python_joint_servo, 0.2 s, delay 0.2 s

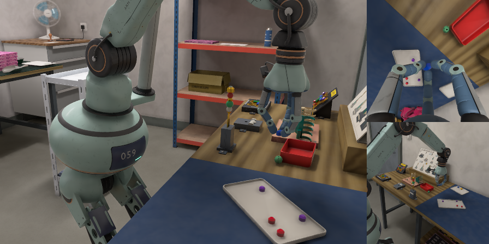R joints -4 24 88 -1 58 -23, 513 37 930, 0 0 -100, 88 47 0, 14, tips 0 -14 147, 13 8 147, -13 8 147. Torso joints 199. Base. Camera 773 -633 1172, -60 73 -32, 77 64 2
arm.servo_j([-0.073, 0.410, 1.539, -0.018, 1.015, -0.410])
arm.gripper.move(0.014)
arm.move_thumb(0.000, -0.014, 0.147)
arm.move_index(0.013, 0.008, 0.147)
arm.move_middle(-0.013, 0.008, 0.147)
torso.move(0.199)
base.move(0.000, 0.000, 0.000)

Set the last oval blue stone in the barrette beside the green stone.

arm.servo_j([-0.260, 0.326, 1.669, -0.052, 0.986, -0.254])
arm.gripper.move(0.000)
arm.move_thumb(0.000, -0.012, 0.146)
arm.move_index(0.011, 0.007, 0.146)
arm.move_middle(-0.011, 0.007, 0.145)
